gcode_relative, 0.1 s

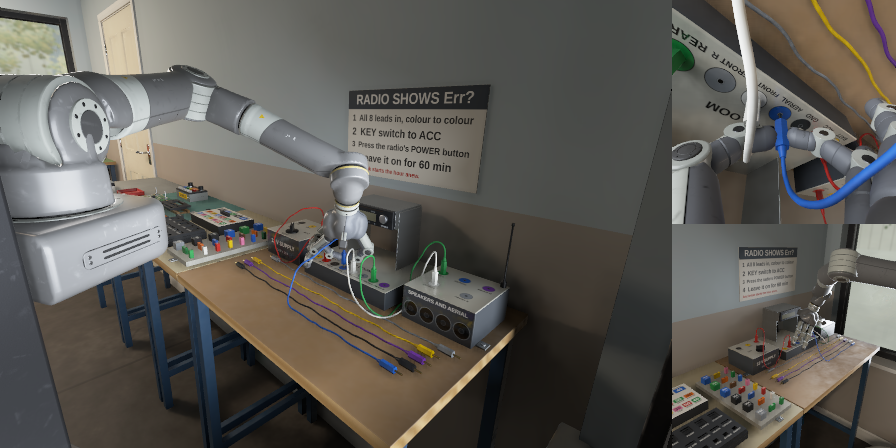R 622 -217 936, 36 16 -92, -22 97 8, 8, tips 0 -19 157, 30 95 176, 0 12 160, -30 99 175. Base. Camera -263 -508 1323, 90 32 -29, 34 -94 1

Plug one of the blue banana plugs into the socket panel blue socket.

G91 G1 X-0.1 Y-0.3 Z-3.2 A0.0 B0.0 C0.0 S0.0
M100 (thumb) 0.0 6.8 -3.3
M100 (index) 0.0 3.9 -0.9
M100 (middle) 0.0 -8.9 -4.5
M100 (ring) 0.0 2.2 -2.1
